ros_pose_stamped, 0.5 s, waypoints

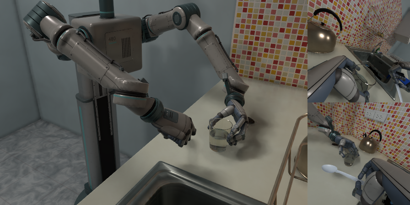R 630 -173 71, -18 30 -94, 79 61 4, 0, tips 18 36 104, 19 56 103, 7 34 77, -9 29 70, -18 31 62. L 678 -34 59, -12 -91 -40, -99 13 0, 61, tips 15 -10 122, 21 -88 123, 4 -83 123, -12 -84 120, -27 -83 106. Camera 1051 -658 502, -66 61 -44, 68 73 0
right_pose: {position: {x: 0.6300, y: -0.1735, z: 0.0706}, orientation: {x: -0.429, y: -0.886, z: -0.096, w: 0.147}}
right_gripper: {position: 0.0000}
right_thumb: {thumb_x: 0.0175, thumb_y: 0.0361, thumb_z: 0.1038}
right_index: {index_x: 0.0192, index_y: 0.0560, index_z: 0.1034}
right_middle: {middle_x: 0.0066, middle_y: 0.0336, middle_z: 0.0769}
right_ring: {ring_x: -0.0086, ring_y: 0.0291, ring_z: 0.0697}
right_little: {little_x: -0.0178, little_y: 0.0307, little_z: 0.0620}
left_pose: {position: {x: 0.6785, y: -0.0341, z: 0.0591}, orientation: {x: 0.551, y: -0.629, z: 0.362, w: 0.412}}
left_gripper: {position: 0.0608}
left_thumb: {thumb_x: 0.0152, thumb_y: -0.0096, thumb_z: 0.1221}
left_index: {index_x: 0.0211, index_y: -0.0879, index_z: 0.1230}
left_middle: {middle_x: 0.0040, middle_y: -0.0829, middle_z: 0.1232}
left_ring: {ring_x: -0.0124, ring_y: -0.0837, ring_z: 0.1198}
left_little: {little_x: -0.0274, little_y: -0.0833, little_z: 0.1060}

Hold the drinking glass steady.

right_pose: {position: {x: 0.6596, y: -0.1623, z: 0.1343}, orientation: {x: -0.443, y: -0.894, z: -0.067, w: -0.024}}
right_gripper: {position: 0.0004}
right_thumb: {thumb_x: 0.0170, thumb_y: 0.0369, thumb_z: 0.1031}
right_index: {index_x: 0.0202, index_y: 0.0527, index_z: 0.1017}
right_middle: {middle_x: 0.0065, middle_y: 0.0338, middle_z: 0.0772}
right_ring: {ring_x: -0.0088, ring_y: 0.0291, ring_z: 0.0686}
right_little: {little_x: -0.0170, little_y: 0.0309, little_z: 0.0631}
left_pose: {position: {x: 0.6780, y: -0.0341, z: 0.0591}, orientation: {x: 0.551, y: -0.629, z: 0.362, w: 0.412}}
left_gripper: {position: 0.0443}
left_thumb: {thumb_x: 0.0153, thumb_y: -0.0157, thumb_z: 0.1218}
left_index: {index_x: 0.0211, index_y: -0.0812, index_z: 0.1230}
left_middle: {middle_x: 0.0040, middle_y: -0.0794, middle_z: 0.1224}
left_ring: {ring_x: -0.0125, ring_y: -0.0785, ring_z: 0.1198}
left_little: {little_x: -0.0275, little_y: -0.0808, little_z: 0.1068}
